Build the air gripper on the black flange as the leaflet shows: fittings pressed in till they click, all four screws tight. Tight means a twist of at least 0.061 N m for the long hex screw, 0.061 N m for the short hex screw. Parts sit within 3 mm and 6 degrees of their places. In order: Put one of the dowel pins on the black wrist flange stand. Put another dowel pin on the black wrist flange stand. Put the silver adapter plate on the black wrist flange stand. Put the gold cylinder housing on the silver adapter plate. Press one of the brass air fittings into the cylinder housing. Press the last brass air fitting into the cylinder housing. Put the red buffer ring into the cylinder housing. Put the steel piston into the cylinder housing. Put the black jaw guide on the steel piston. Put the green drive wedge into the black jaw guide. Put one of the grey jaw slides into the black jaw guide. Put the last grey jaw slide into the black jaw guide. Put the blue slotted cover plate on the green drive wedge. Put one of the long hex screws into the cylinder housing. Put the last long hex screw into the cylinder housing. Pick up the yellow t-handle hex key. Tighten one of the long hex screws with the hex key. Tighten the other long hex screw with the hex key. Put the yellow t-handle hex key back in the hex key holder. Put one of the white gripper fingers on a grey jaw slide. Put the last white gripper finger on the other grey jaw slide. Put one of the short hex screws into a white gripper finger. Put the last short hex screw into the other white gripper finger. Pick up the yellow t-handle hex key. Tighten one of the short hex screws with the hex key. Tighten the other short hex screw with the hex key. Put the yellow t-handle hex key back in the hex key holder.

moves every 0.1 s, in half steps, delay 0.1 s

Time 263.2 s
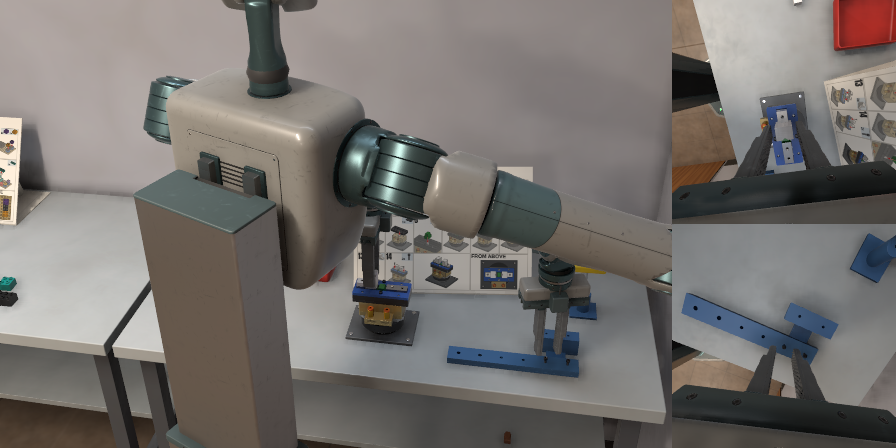C532 R598782575500600500600500504028e621678501 L509762617500600500523500597042e453690679

L486442504
L465428516
L435444530500498500500
L410484543
L392522553500496500510e371492528
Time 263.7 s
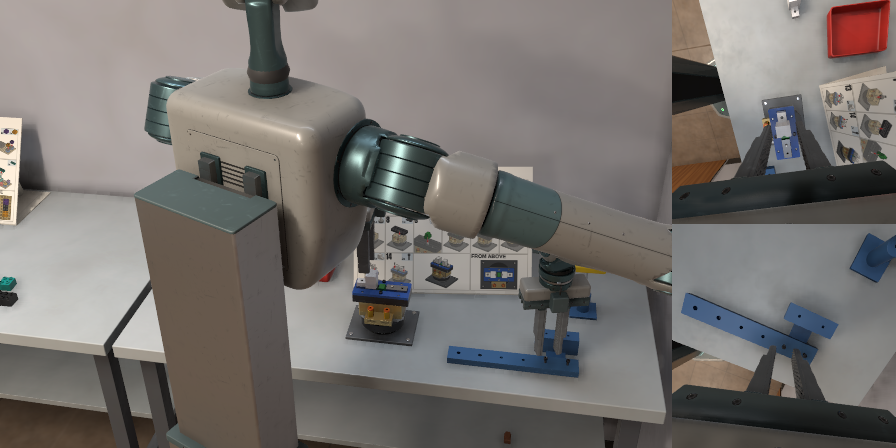C532 R598782575500600500600500504028e621678501 L504752620500600500523500597042e446684684

R497496500500500500500e502496507 L383548555e353500519
R497498500 L379558557e343500511
L380560555500498500500e339498500
L380562558500496500500e340492493
L381560557
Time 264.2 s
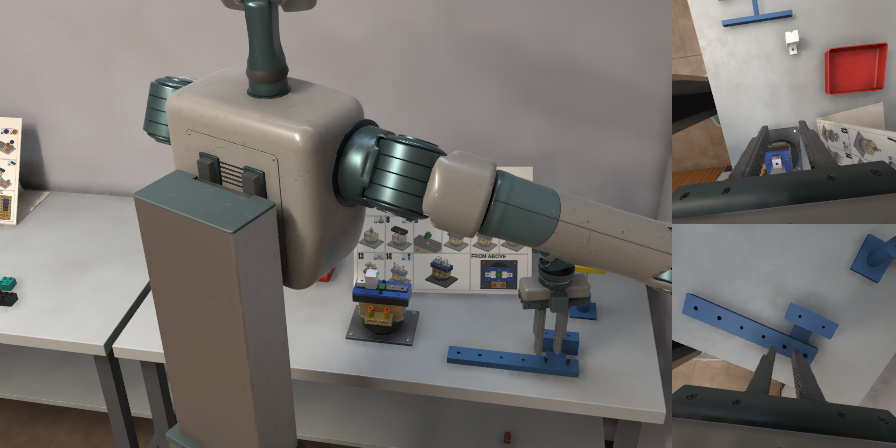C532 R598782575500600500600500504028e621678501 L482761631500600500521500598052e415684686

L380562558
L379562557502498501500
L380562558502496501500
L383560555
L395552549
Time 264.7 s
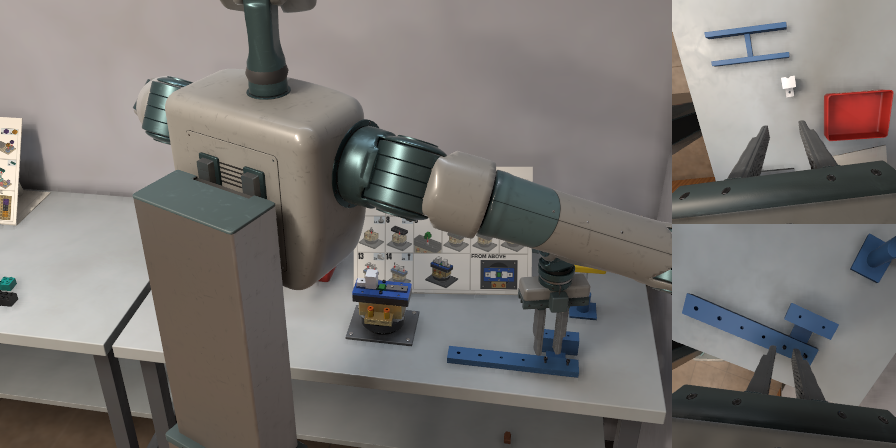C532 R597782575500600500600500504028e621678501 L459774643500600500519500598052e386680681

L416542538501498498500
L443528527
L469514514
hold
hold
